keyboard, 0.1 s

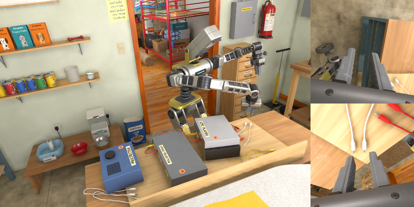R 545 761 1184, 9 95 29, -96 0 28, 24. L 742 625 1539, 14 99 -9, 19 -12 -98, 25. Base. Camera 897, -5 47 88, 99 10 0

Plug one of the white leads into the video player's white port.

R> d8 f12 w4 i1 e5 l1
